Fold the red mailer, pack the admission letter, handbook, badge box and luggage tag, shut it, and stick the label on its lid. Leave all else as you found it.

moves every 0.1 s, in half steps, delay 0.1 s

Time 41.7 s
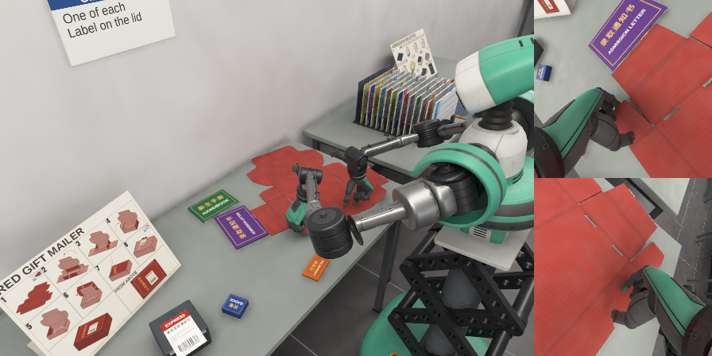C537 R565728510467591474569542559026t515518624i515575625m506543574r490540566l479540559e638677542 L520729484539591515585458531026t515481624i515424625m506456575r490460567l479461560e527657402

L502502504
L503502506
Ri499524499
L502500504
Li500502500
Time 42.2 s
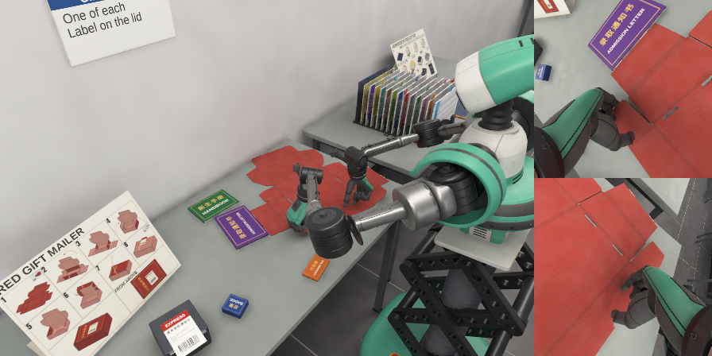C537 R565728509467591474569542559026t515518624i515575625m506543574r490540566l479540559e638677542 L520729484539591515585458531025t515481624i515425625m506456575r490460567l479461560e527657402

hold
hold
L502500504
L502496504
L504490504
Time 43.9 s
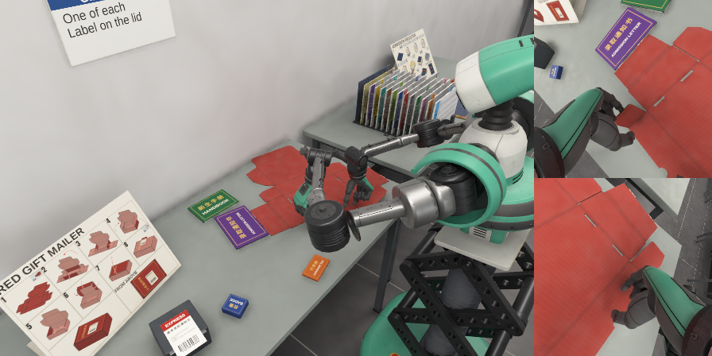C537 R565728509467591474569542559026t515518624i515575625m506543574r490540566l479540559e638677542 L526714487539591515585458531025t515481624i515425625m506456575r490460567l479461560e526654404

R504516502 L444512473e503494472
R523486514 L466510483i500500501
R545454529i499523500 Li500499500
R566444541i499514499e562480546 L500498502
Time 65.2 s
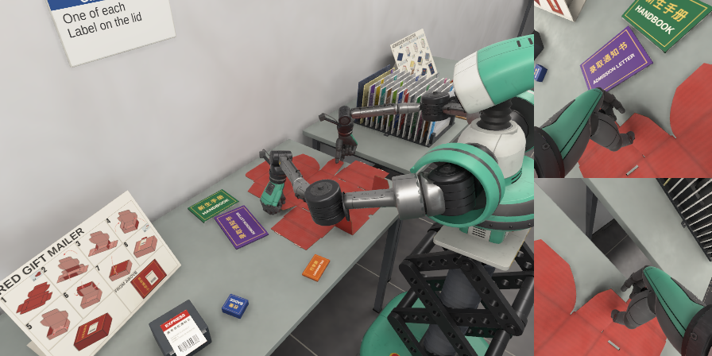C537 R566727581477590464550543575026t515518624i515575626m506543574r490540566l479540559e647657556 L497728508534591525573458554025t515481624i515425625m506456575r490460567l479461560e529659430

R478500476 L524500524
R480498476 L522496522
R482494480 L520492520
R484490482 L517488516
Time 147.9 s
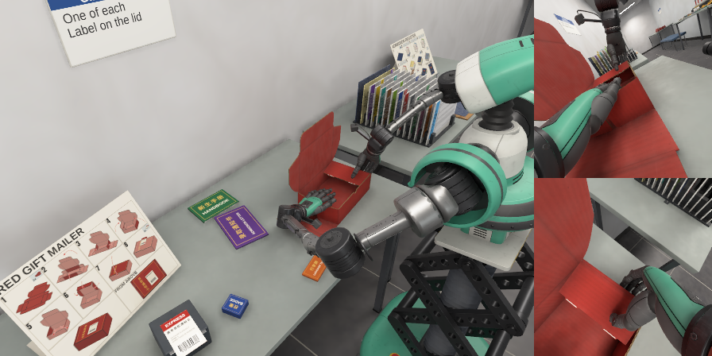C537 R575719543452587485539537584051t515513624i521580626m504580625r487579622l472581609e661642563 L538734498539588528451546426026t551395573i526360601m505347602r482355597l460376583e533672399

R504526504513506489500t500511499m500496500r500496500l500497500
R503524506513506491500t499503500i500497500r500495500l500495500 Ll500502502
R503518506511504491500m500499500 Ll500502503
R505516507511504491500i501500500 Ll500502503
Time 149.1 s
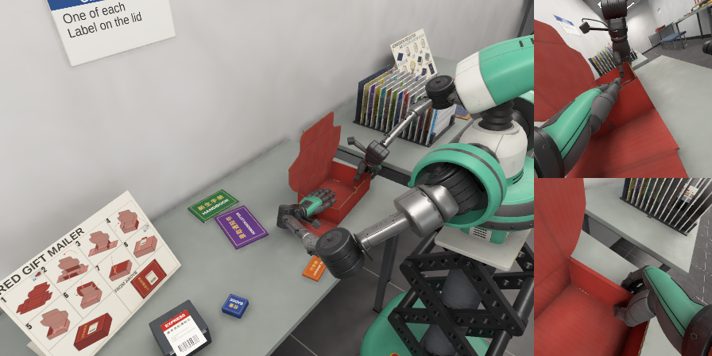C537 R578726544462593505549515586023t517530623i521567624m504568624r488567622l472569609e650645560 L537734499539588528451546426027t552395574i526360601m505347602r482355597l460377585e533672399

Rt500510497i500496499m500496499r500497500l501497500 Lt499501502
Rt500511497i500495499m500496499r500497500l501497500
Rt500511497i500495499m500496499r500497500l500497500
Rt500511497i500496500m500497500l500498500
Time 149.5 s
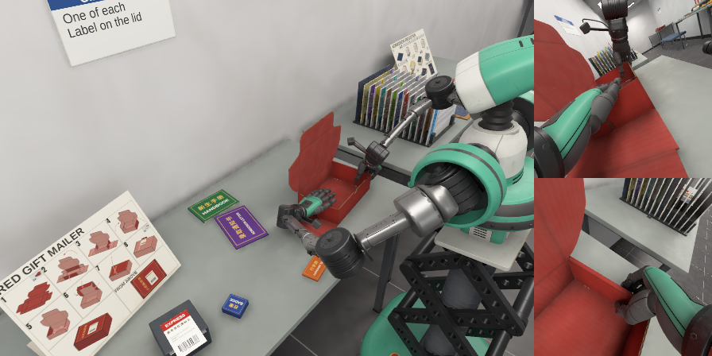C537 R578726544463593505549515586011t517536622i521562623m504563624r488563622l473566609e650645560 L537734499539588528451546426027t552395574i526360601m505347602r482355597l460377585e533672399

Rt500510497i500495499m500497500r500498500l500497500
Rt500511496i499493498m500496499r500497500l500497500
R497502506t501513496i499492498l500497500 Ll500502502
Rt501514495i500492498m500497500r500498500
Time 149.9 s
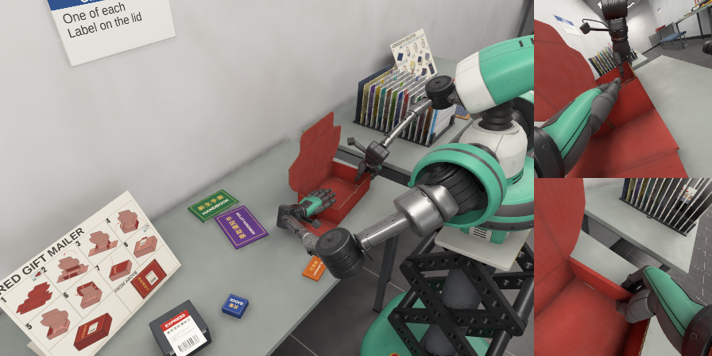C537 R578726545463593505549515586006t516539622i521560624m504560623r488560622l472562609e650645560 L537734498539588528451546426027t551395574i526360601m505347602r482355597l460377585e533672399

Rt502516494i500491498m500497500r500498500l500498500
Rt502518493i500489497m500496499r500498500l500498500
Rt502519492i499488496m500495499r500498500l500498500
Rt502521491i499487495m501494498r500498500l500498500
Rt502522490i499486495r500498500l500498500
Rt503524489m500494498r500498500
R498502504t503525488i500485494r501496498 L502522496
R496500504 L500506498496500498500
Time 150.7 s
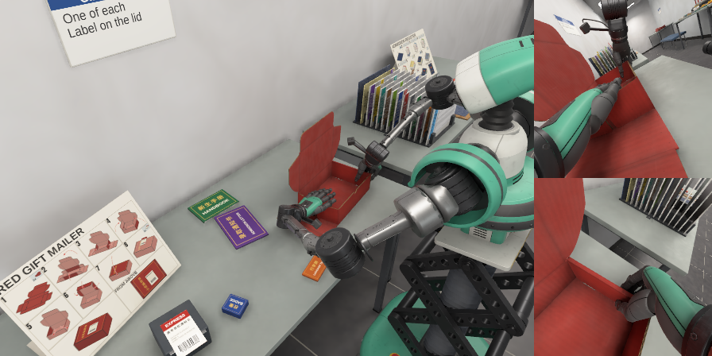C537 R578726545463593506549515586004t516539623i520558624m504558624r487557622l472557609e650645560 L537734498539588528451546426027t551395574i526359601m505347602r482355597l460377585e533672399

Rt503526487m501493497l500499500 L500490500
R496500502500502500500 L500474502500500498500
L503460512502500500500
L515456534502500504500t502499499l500499499
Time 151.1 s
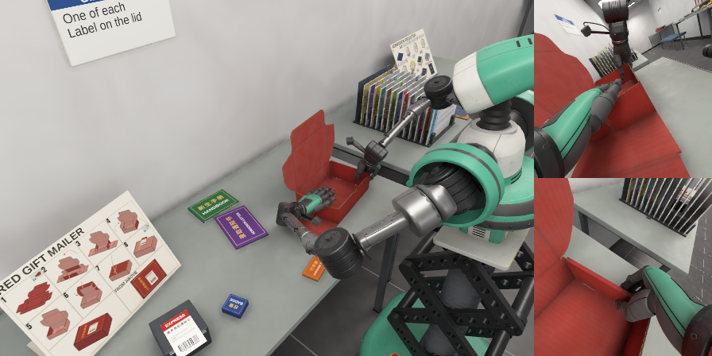C537 R578726545463593506550514585004t517539622i521558624m504558624r488556621l472556609e649645560 L537730499539588528451546426028t551396576i526359601m505347602r482355597l460379587e533671398

L529460557503500506500t503499498
Rt503526488i499484494r500498499 L541472576503500508500t504500498e492496545
L544478589503500508500
R500500500t503525489i499485494 L545478593503500510500
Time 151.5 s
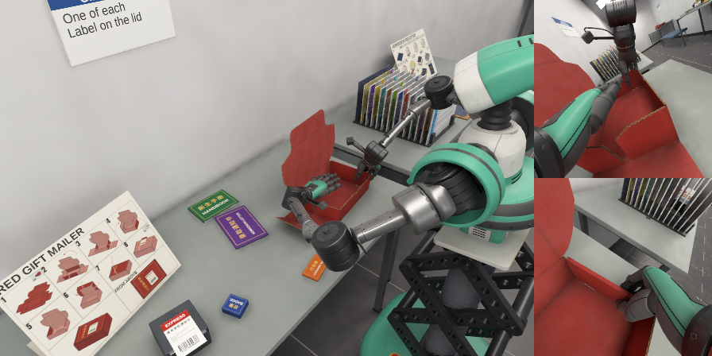C537 R578726545463593506550514585004t517539623i522559625m504558624r488557621l472556609e649645559 L543723511535589529449544427027t555396574i526359601m505347602r482355597l460378586e531670403

Rt501517493i498489496m500495498r500499500 L547480591503500510500
L548480589503500510500e501496572
L547480591503500510500e503492577
Rt502521491i500487495m500494498r500498499 L547478591503500510500e506490579
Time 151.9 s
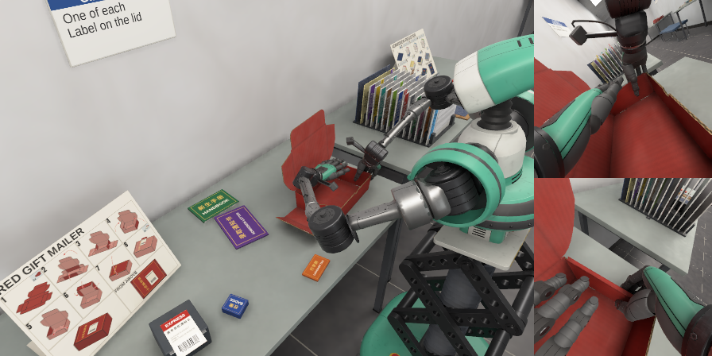C537 R578726545463593506550514585004t517539623i520559625m504558625r488557622l472556609e649645559 L553719530529591530446542427028t556396574i526359601m505347602r482355597l460378586e531670417

Rt503523489i500485494m500493497r500497499 L541492576503500508500e514498568
Rt503526487i500483493m500492496 L522526544e518512540
Rt502521491i499486495m500494497r500498500 L507552513e519526516
Ri499487495 L500554498e516528504
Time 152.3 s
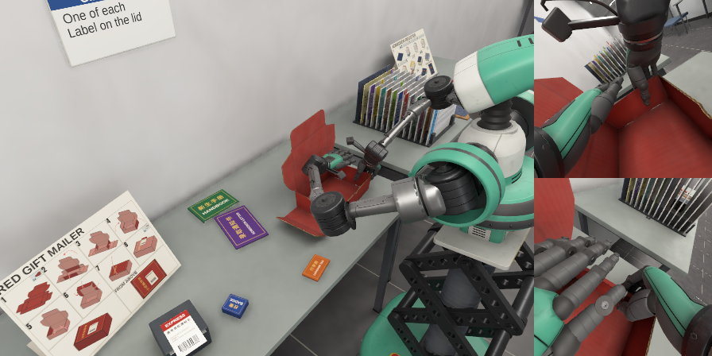C537 R578726545463593506550514585004t517539623i522559625m504558624r488557622l472556609e649645559 L559721543525592531444540428028t556396574i526359601m505347602r482355597l460378586e534670431

Rt502519492i499488495 L498542498e514522501
Rt503522490i499486494r500497499 L500538500e514518503
R500502500t502518492i499488495m501495498r500498499 L500534500e512516503
R500506500 L502532498i501498497e510514503
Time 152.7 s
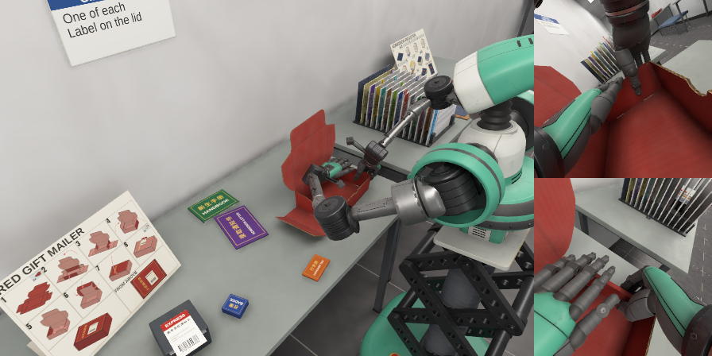C537 R578726545463593506550514585004t517539623i521558625m504558624r487556622l472556609e649645559 L559729543526591532444541428029t556396574i526358599m505347602r482355597l460377585e537674432

R500510500t502521491i499487495m500494498 L500536498i501499498
R500514500t503524489i499485494m500493497e506518501 L500540498498500502500i501503503
R500518500t503527487i499484493e508526499 L500542498i501504504
R500520500i500484493e508528499 L500542496i501504504
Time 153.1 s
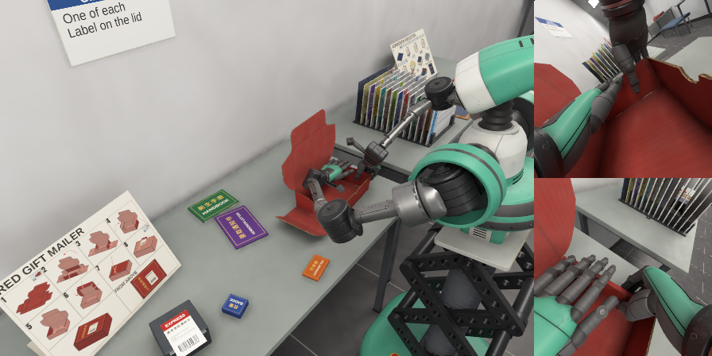C537 R578726545463593507550514585004t517539623i520558624m504557624r487556622l472556609e649646559 L559732544527590536445545429031t556396574i526353592m505347602r482355597l460374581e539677433

R500522500e504522498 L500542496i501505504
L500542496r500501502l500504505
Rt502526487i499486495r501496498 Li501507506m500502502r500502502
Li501508507r500503504l501506508
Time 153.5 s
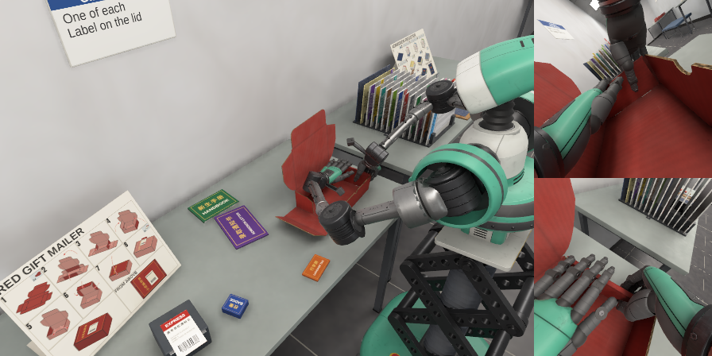C537 R578726545463592507550514586004t517539623i521558624m504557624r487556621l472556609e651649559 L559733544527589537445546430032t556396574i526354592m504344598r482351592l459372578e540679433

Li502505506m500504505r500504505l501507509
Li502504506m500503504l501508510
Li502504506m500504505r500505506l501509511
Li502505507m500505506r500505506
R500516500t501516494i500491497m500496499r500498499 L500524496i503506508m500505506r500505507l501510512
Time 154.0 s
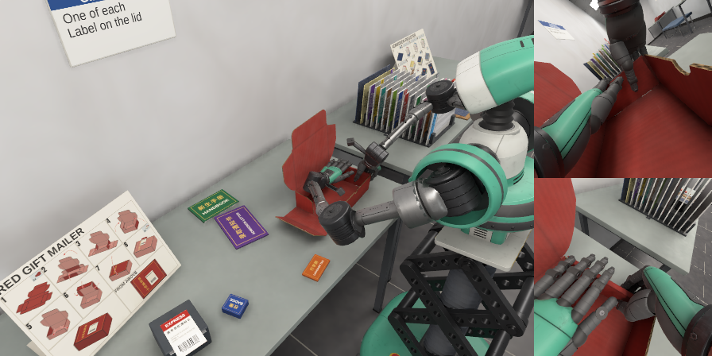C537 R578726545462592507550514586004t517539623i520558624m504557624r488555621l472556609e651649559 L559733544526589538445546430031t556396574i526355593m504344599r482352593l460373579e540679432

R498506502498500498500t500503499i500498500m500499500r500499500 L500498496m500505506l501511512
R496500502500502498500t500499500i500501500m500501500r500501500l500501500 L500472496i502506508r501506507l501511512
R496500502500502500500t500499500i500502500m500502500r500502500l500502500 L500452496i502505506l501511512
Rt500499500i500502500m500503500r500503500l500503500 L497434490492498501500i500500501m500498498r501500500l502509509e467450487
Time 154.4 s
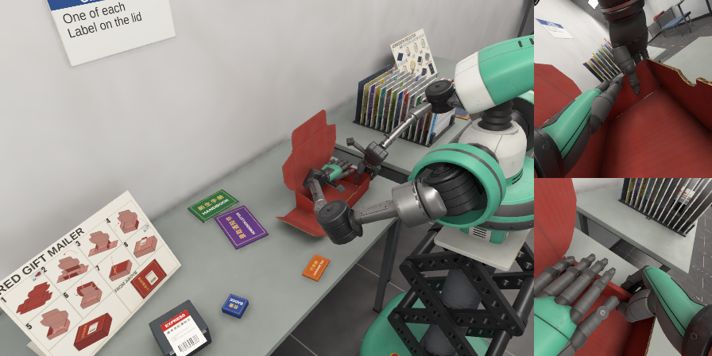C537 R578726545463593507550513585006t517536623i521558625m504557624r488556621l472557609e650649559 L559730543526590535444544429027t556396574i528359600m504349605r482357600l459378586e538677431

Rt500499500i500503500m500503500r500503500l500503500 L491424473492488501500i499497496m500497497r500497497l501500500
Rt500492500i500508500m500507500r500509500l499510500 L483424452492478499500i498496495r500497497l500493493
Rt499486501i500511501m500511501r500512500l500514500 L475430431490470499500l499492492
Ri500508501 L472434417490464497500m500500499r500500499
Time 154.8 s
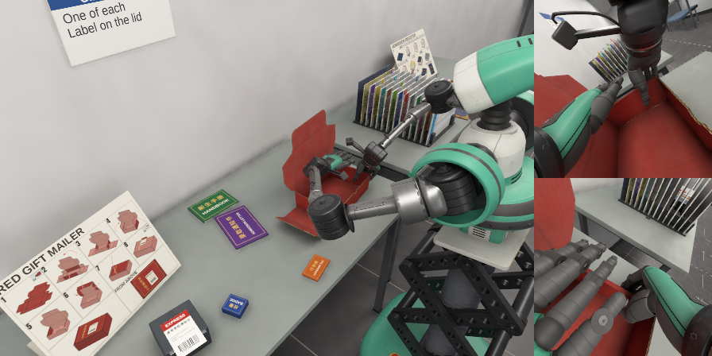C537 R577726545463593507551514585014t517533623i521563625m504562624r488561621l472562609e650649559 L557716538522592533450539423028t556396574i527359600m504347603r483355598l461383591e530666424

Rt499494501m500506501r500507500l501507500 L470434413490462497500l499498497
Rt499498500i500501500 L472434413490462497500l500499499
Ri500501500 L472434415488462497500r500501500
R500490500t499497500i500503500m500503500r500503500l500503500 L472436417488462495500r499497496
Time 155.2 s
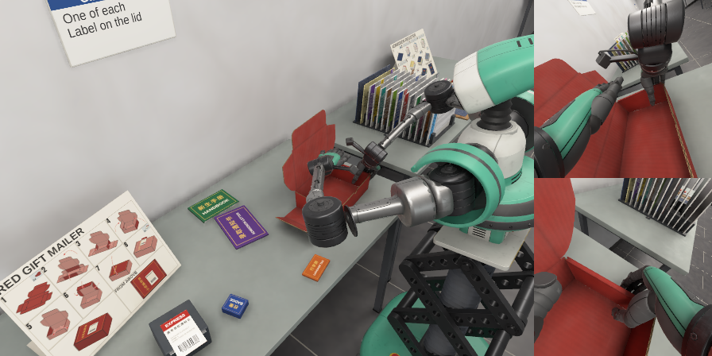C537 R577726545463593507551514585034t516522624i521571626m504572625r488572621l472574609e650649559 L551702521515594532472535410028t556396574i526359600m504347602r483358601l460378585e525650403

R500464500i500503500 L472440419488460495500
R500438500t500496500i500504500m500503500r500503500l500503500 L471448427488460495500
R500428500t500496500i500504500m500503500r500503500l500503500e509464507 L474462439486462495500
R500430500500498500500m500503500r500503500l500503500 L479476452487464493500r500497496
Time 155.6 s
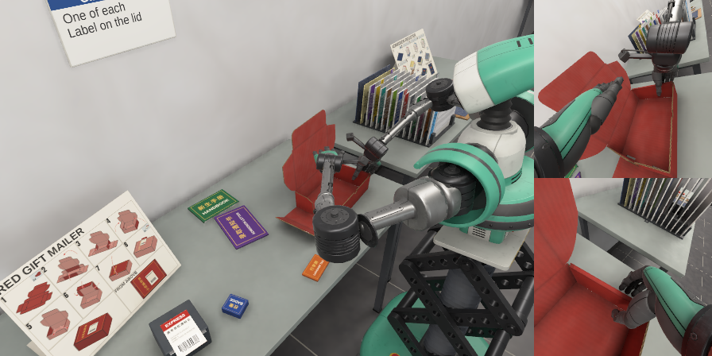C537 R577719545463593507551514585041t515519624i521575626m504575625r488575621l472577609e652647560 L545690504509595529500529404028t556396574i526359600m504347602r482358602l460377585e529643384

R498432500500494498500t500496500i500504500m500505500r500505500l500505500 L480486462487462493500
R496442500500488496500 L481494468487462491500
R492462499503476494500t500496500i500504500m500504500r500504500l500504500 L483498470489462491500
R490482497503466494500t500497500 L485500472489464491500
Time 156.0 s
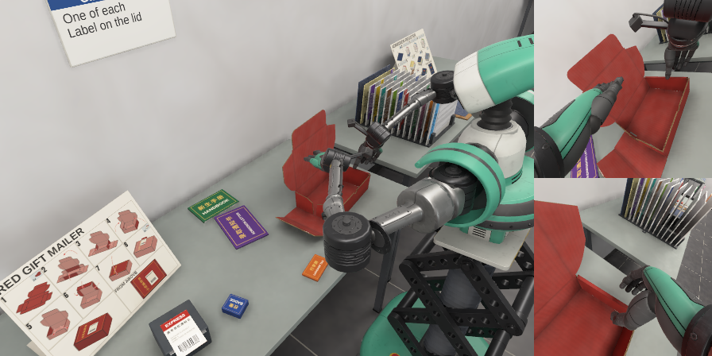C537 R577706545463593506547513587050t515515624i521579626m504580625r488580621l472583609e654640561 L541686495508597523527520406028t556396574i526359600m504347602r483358601l460377585e532640377

R488492497503462494500t500497500i500503500m500502500r500502500l500502500e512482503 L484502474489464491500
R488496497503462492500t500497500i500503500m500503500r500503500l501502500e510482503 L484502476489464489500
R488498499503462492500m500502500e512484503 L484502476489464489500
R488498497503462492500t500497500i500502500m500502500r500503500 L486502475487464491500
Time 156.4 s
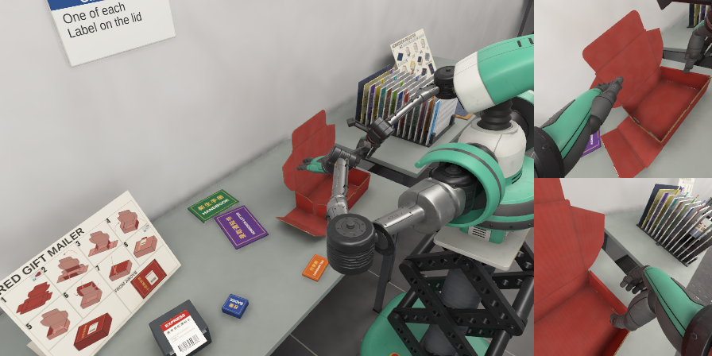C537 R575703544467595499524509597057t515511624i521583626m504583625r488583621l472586609e656637562 L538687489510598518551510415028t556396574i526359600m504347602r483358601l460377585e533640375

R490496497503462494500l500502500 L486502475487464491500
R490498495503460492500t500498500i500502500m500502500r500502500l500500501 L486502477489464491500e495488506
R488498497503462492500m500502500l500501500 L484502476489462491500e495490508
R488496497503462494500t500498500i500502500m500503500r500502500l500502500 L484502476489462491500
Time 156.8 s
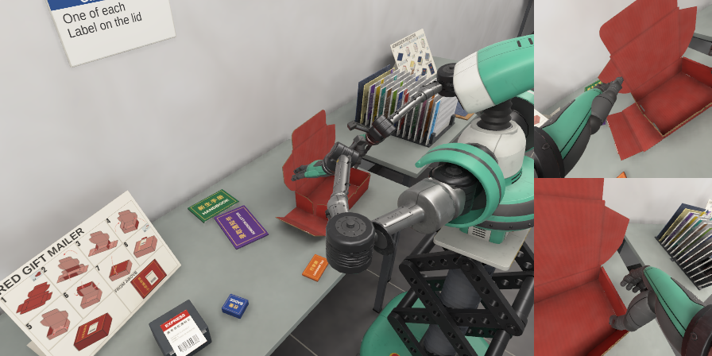C537 R573703543474596493497506600062t515508624i521585626m504585625r488586621l473588609e659635562 L535687484513598513572499431028t556396574i526359600m504347602r483358601l460377585e533639376

R488496497503462494500i500502500 L482506476489464489500
R488498495503462494500t500497500i500503500m500502500r500502500l499505499 L482506478489464489500
R488498497505462494500i500502500 L480508478491464489500
R488498497505462494500t500498500i500502500m500502500r500502500l500503499e508488501 L478510480491462489500
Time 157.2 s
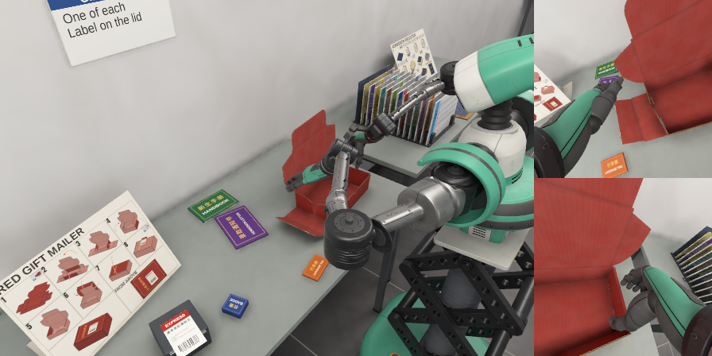C537 R571702542481598489470505595067t515506624i521588626m504588625r488588621l473589609e661633563 L531688479518598510587489453028t556396574i526359600m504347602r483358601l460377585e532638378

R488498495505462494500 L476512480493462489500
R489498493505462494500t500498500i500502500m500502500r500502500l500501499 L476512482493464489500
R489498493504462496500 L473514483495464489500
R489500493504462498500t500498500m500502500r500502500l500502499 L473516485495462491500
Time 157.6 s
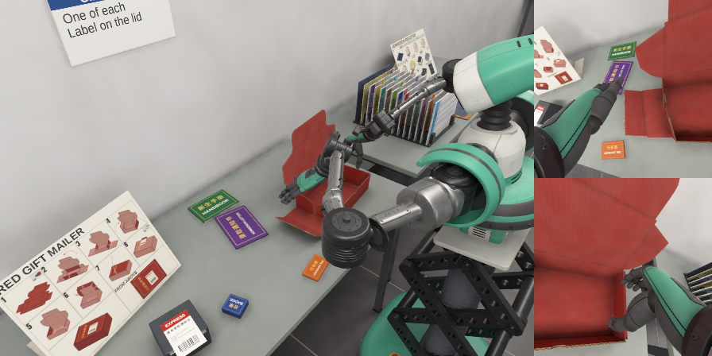C537 R568702541490599489443503582072t515504625i521590626m504590625r487591621l473591609e663631563 L526691475524596511596478482028t556396574i526359600m504347602r483358601l460377585e531639380

R489500491504462498500i500501500 L471518485495462491500
R491502491504460500500t500498500i500501500e506494499 L469518487497462490500
R489502491504460500500i500501500r500501500 L469520487497462490500
R489502489506462503500i500502500m500501500r500501500l499504499 L469520485497462490500
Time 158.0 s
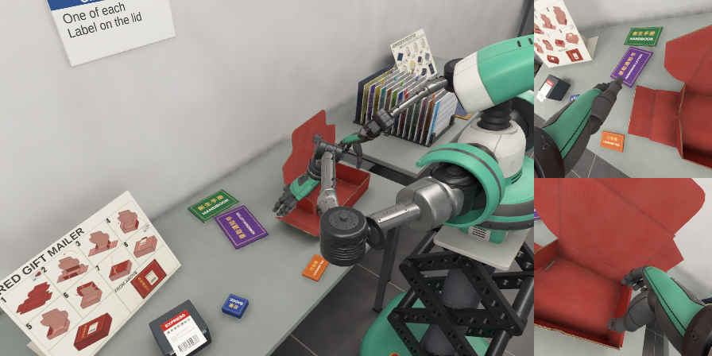C537 R566702540493599490425502566074t515502625i521591626m504592625r487592621l473590609e664631563 L521694472527595515596472505028t556396574i526359600m504347602r483358601l460377585e530640381

R489504489506462503500 L469520485497462490500
R489502489506462503500t500499500m500502500r500501500l499504499 L469518487497462490500
R489502489506462503500r500501500l500502499 L469520487497462490500
R491502489506462503500t500498500i500501500r500502500 L469520487497462492500e495498510
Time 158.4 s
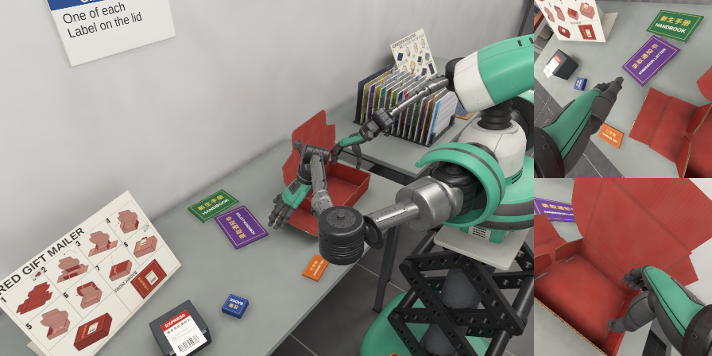C537 R564703538495600493409498542077t515501625i521593626m504593625r487593621l472595607e665631563 L515698470530593521588465532028t556396574i526359600m504347602r483358601l460377585e530641383

R491504491504462502500e500492500 L469520485497462492500
R491504489504462502500i500501500m500501500l500503499e492488497 L471518487497462490500
R489502489506462503500 L471520487497462490500
R489504489506462503500t500499500i500501500m500502500r500501500l499503499 L475516490499468492500
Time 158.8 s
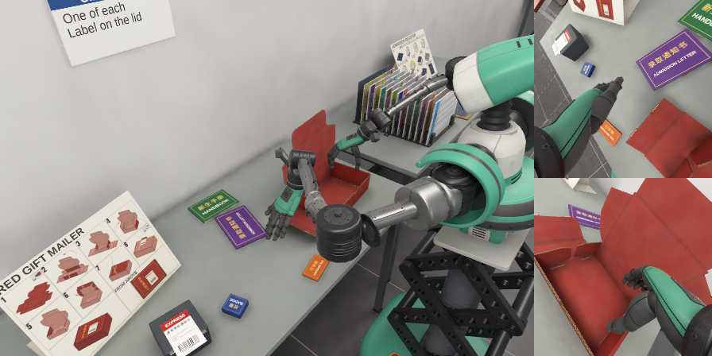C537 R562704536495600495401496516080t515499624i521594626m504594625r487595621l473593608e665630563 L508702467530592527573460555028t556396574i526359600m504347602r483358601l460377585e529641385

R489512489506460503500 L485510492498482496500
R491522489506464503500i500501500r500501500l500501499
R493546491504470500500
R497566494502478500500
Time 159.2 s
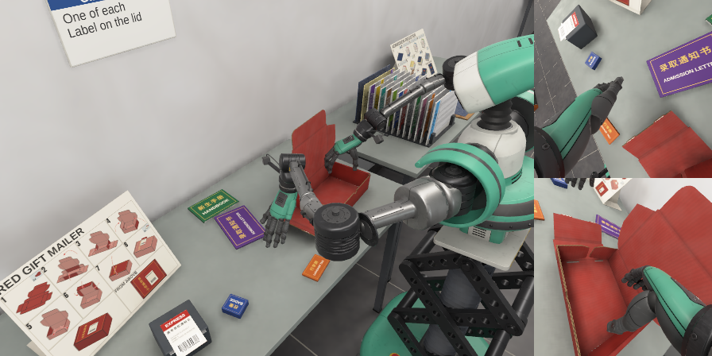C537 R560706533494600498401494489082t514498624i521595626m504596625r487596621l472596607e662629563 L505704466529591531563458566028t556396574i526359600m504347602r483358601l460377585e528641386

R498578498e476534498
R500580500e480536498
R502574500e482538496
R502564500
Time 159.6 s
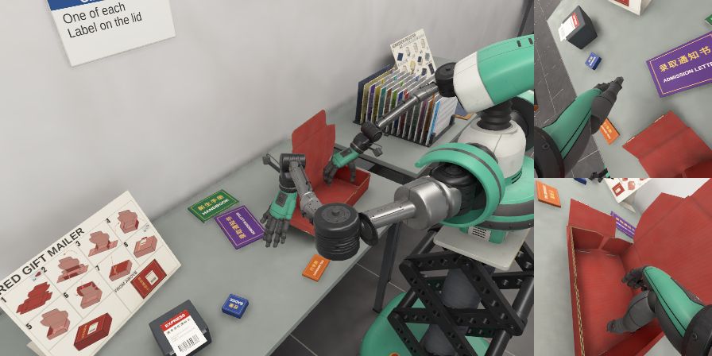C537 R559721533495600499402495479083t514498624i521595626m504596625r487596621l473593608e657636562 L505704466529591530563458565028t556396574i526359600m504347602r483358601l460377585e528642386

R500544500
R502530498
R500512500
Rt501501500
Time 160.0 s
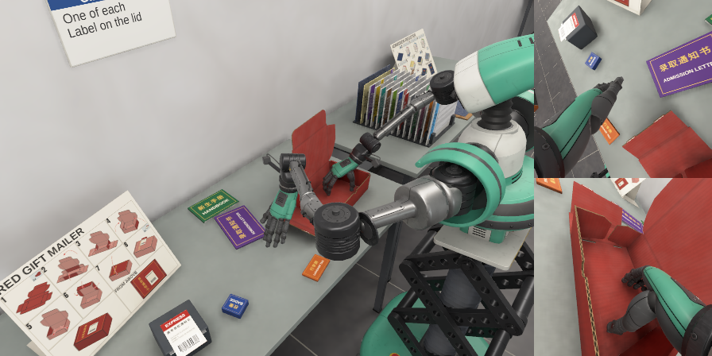C537 R559730532494600498402494479084t514497624i521595626m504596625r487596621l473593608e655642562 L505704466529591530563458565028t556396574i526359600m504347602r483358601l460377585e528641386

hold
hold
hold
Rt502502501
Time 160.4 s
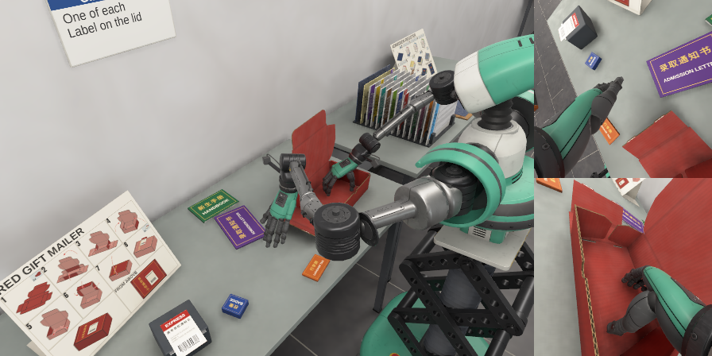C537 R559731532495600499402495479084t514497624i521595626m504596625r487596621l473593608e654641561 L505704466529591530563458565028t556396574i526359600m504347602r483358601l460377585e528641386

L502498498
Rt502502501 L502496498
R504508500500500502500
Rt502503500
hold
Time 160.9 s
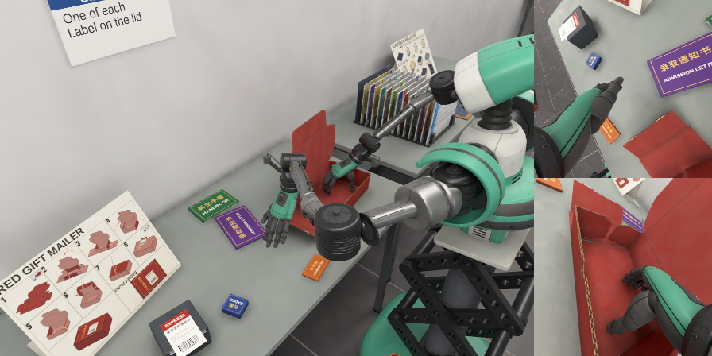C537 R559731532495600499402495479083t514497625i521595626m504596625r487596621l473593608e654641561 L505704465529591530563458565028t556396574i526359600m504347602r483358601l460377585e528641386

hold
R502512502t503503501
R502516502
R504520500 L500500500
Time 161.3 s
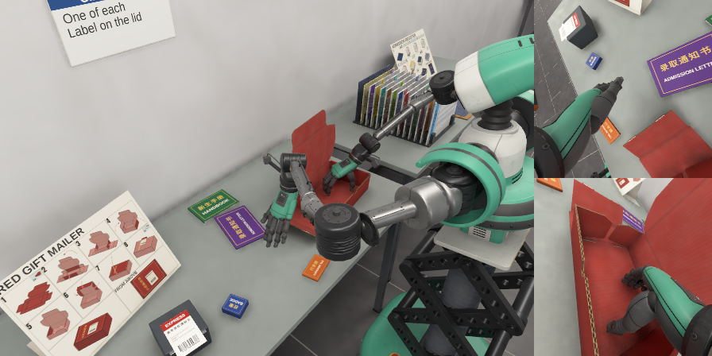C537 R559731533495600499402495479084t515496624i521595626m504596625r487596621l473593608e654641561 L505704465529591530563458565028t556396574i526359600m504347602r483358601l460377585e528641386

R506522501
R506522503
Rt504505501
hold
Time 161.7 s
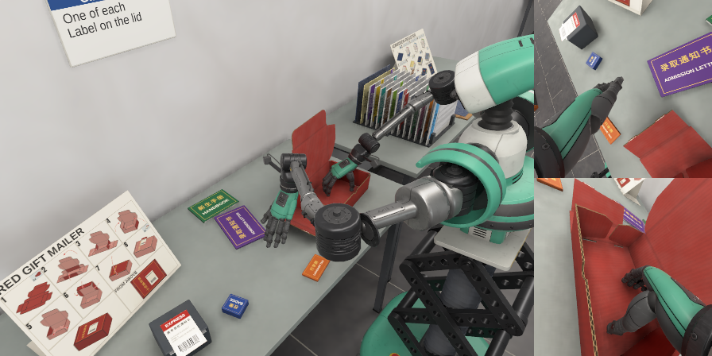C537 R559731532496600500402496479085t514496624i521595626m504596625r487596621l473593608e653641561 L505704465529591530563458565028t556396574i526359600m504347602r483358601l460377585e528641386

Rt504506501
hold
Lt503502502i500499499m500500501r500499498
Rt504506501 Lt519519512i499507507m500506507
Lt521547530i497516514m500519516r501504504l502503504
Lt499575544i496526519m500534520r503519513l505507508
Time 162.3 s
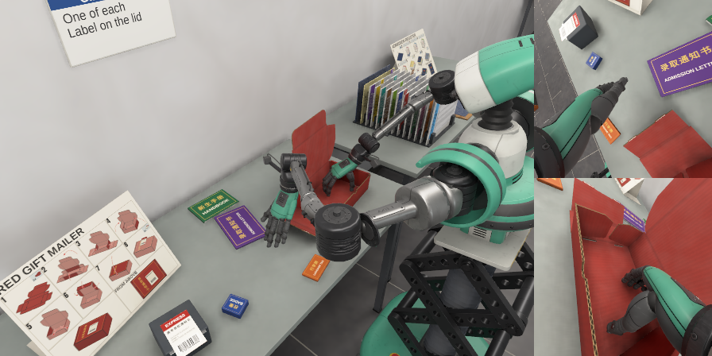C537 R559731532497600500402497479084t514497624i521595626m504596625r487596621l473593608e653641561 L505704465529591530563458565035t568407581i526363605m504351607r483360603l460377585e528641386

Rt505506501 Lt456588538i496525515m500535515r504526516l508513513
Lt446569520i498519510r503523511l509514512
Rt505507501 Lt460538503m500513502
Lt483517497r501508502l503506504
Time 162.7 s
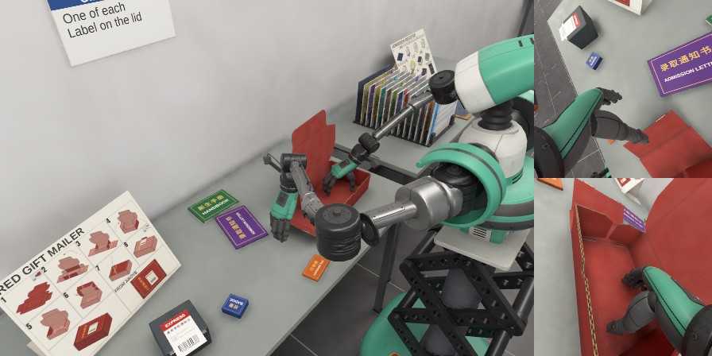C537 R559731532497600500402497479084t514497624i521595626m504596625r487596621l473593608e653641561 L505704465529591530563458565096t530502626i521392623m504389625r487388620l470392600e528641386

Lt490507498
R504522502
R504524502t505507502
hold
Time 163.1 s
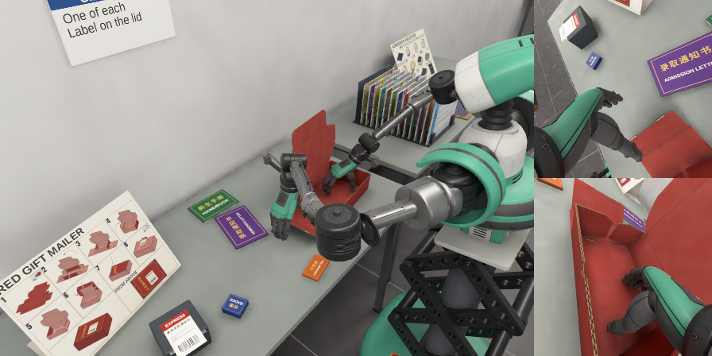C537 R559731533497600500402497479084t515497624i521595626m504596625r487596621l473593608e653641561 L505704465529591530563458565096t516512623i521394624m504394625r488393622l472396602e528641386

Rt505508502 L500502504502500498500t499497501i500503501r500503500l500502501
L500506504505500494500t500492502i500506502m500502500
L499510506507500493500t500497501i500505501l500501501
L499512506509500493500t500498500m500505500r500503500l500502501
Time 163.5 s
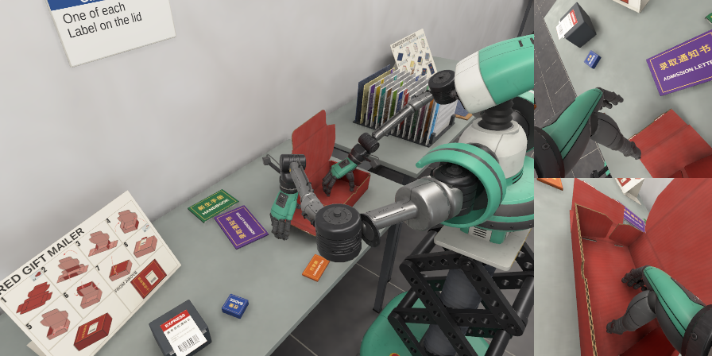C537 R559731532497600500402497479084t515497625i521595626m504596625r487596621l473594607e653641561 L506705465531589532562455564095t515507624i521399626m504395625r488396622l472397603e529641385

Rt505509501 L497512506509500493500t500496500i500503499m500505500r500505500
L497512506507500493500m500505500
Rt506509501 L499512506507500491500t500495500i500504500m500505500r500505500l500504502
L501512506509500491500t500496500i500504500m500505500r500505500l501505503
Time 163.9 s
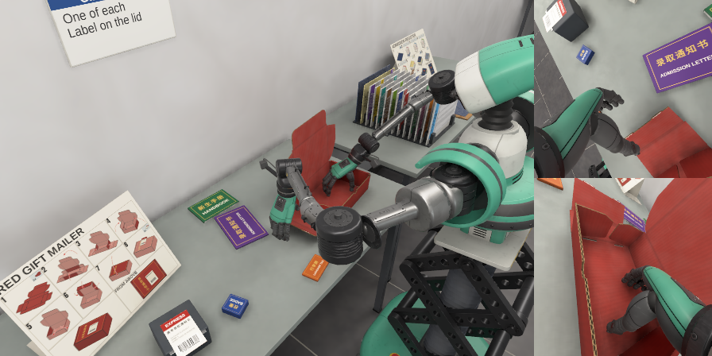C537 R559731532497600500402497479084t515497624i521595626m504596625r487596621l473594607e653641561 L506707467536586537560448562086t515503625i521403625m504401625r488401622l472399604e529642384

L499510506509500493500t500496500i500506500m500505500r500505500l501507504
L499510506507500493500t500496500m500505500r500505500
L499510506507500493500t500496500i500505500m500505500r500505500l500502501
Rt506509501 L499512506509500491500t500496500m500505500r500505500l500503501
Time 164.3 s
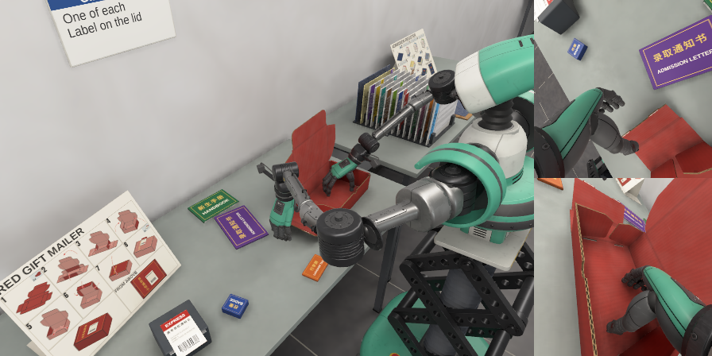C537 R559731533497600500402497479083t515497624i521595626m504596625r487596621l473594607e653641561 L506709468540581542556442558075t515498625i521409625m504407625r488408622l473407608e529643383

L497512506509500493500t500496500i500506500m500505500r500505500l500506501
L499512506507500493500t500496500m499505500r500505500l500504501
L499512506507500493500t500496500i500506500m499505500r500505500l500506500
Rt506510501 L501512506509500491500t500496500m500505500r499505500
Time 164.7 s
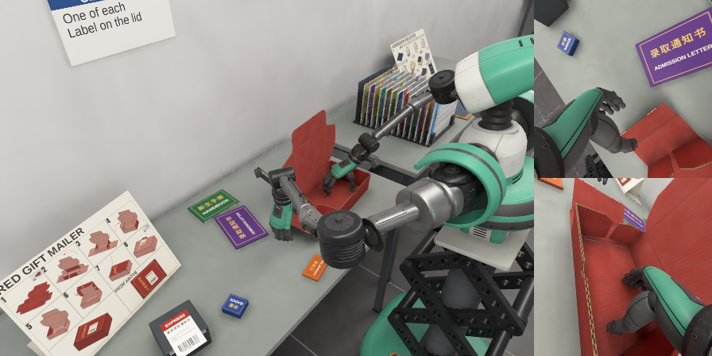C537 R559731533497600500402497479083t515497624i521595626m504596625r487596621l473594607e653641561 L507711469545576547553435555063t515493625i521416625m504414625r488414622l473412609e530643383

L499514506509500491500t500496500i500505500m500505500r499505500l500506500
Rt506510502 L501514508507498493500t500496500i500504500m500505500r500505500
L503518510507500493500t500496500i500505500m500505500r500505500l500505500
L507522515507500493500t500496500i500504500m500505500r500504500
